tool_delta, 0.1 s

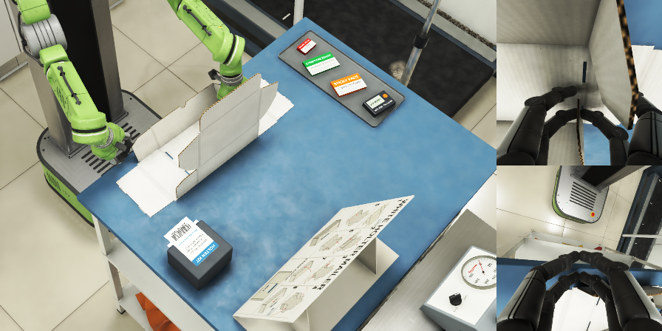R -245 1553 1017, 16 92 36, 39 -40 83, 0, tips 18 -6 146, 18 7 146, -18 6 146, -18 -6 146. L 74 1561 1142, 14 98 -15, 71 1 70, 70, tips 19 75 145, 18 -11 145, -18 -6 140, -18 8 140. Base. Camera 1581, 6 84 53, 100 -7 0

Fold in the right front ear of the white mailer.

R480516510508499483500t500502499i500497499m500497499r500503498 L504502511499501500503t500500500i500497503m500512494r500488494 B500500500
